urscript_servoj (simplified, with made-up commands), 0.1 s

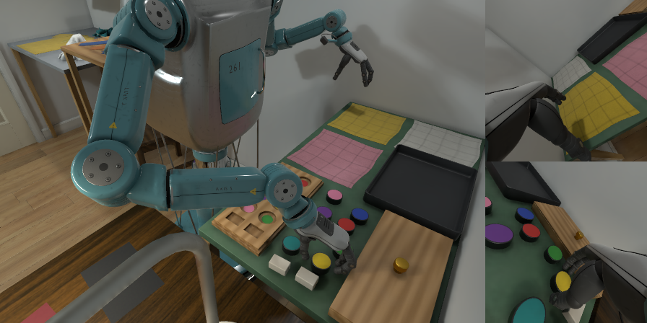R joints 38 52 -53 105 32 -53 39, 501 -256 20, 0 0 -100, 98 22 0, 52, tips 15 13 124, 21 81 126, 4 80 125. L joints -24 40 45 130 58 -78 0, 333 460 144, 0 0 -100, -100 0 0, 96, tips 15 12 123, 21 -106 124, 4 -106 125. Torso joints 291. Base. Camera 554 -647 552, -43 67 -60, 84 54 -1
right: servoj([0.6574, 0.9091, -0.9273, 1.8305, 0.5581, -0.9246, 0.6775])
right: rq_move(117)
right: set_thumb([0.015, 0.013, 0.124])
right: set_index([0.021, 0.081, 0.126])
right: set_middle([0.004, 0.080, 0.125])
left: servoj([-0.4259, 0.6988, 0.7934, 2.2723, 1.0047, -1.3675, -0.0012])
left: rq_move(0)
left: set_thumb([0.015, 0.012, 0.123])
left: set_index([0.021, -0.106, 0.124])
left: set_middle([0.004, -0.106, 0.125])
set_torso([0.291])
set_base([0.000, 0.000, 0.0000])

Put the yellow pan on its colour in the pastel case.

right: rq_move(145)
right: set_thumb([0.015, 0.019, 0.124])
right: set_index([0.021, 0.076, 0.126])
right: set_middle([0.005, 0.075, 0.125])
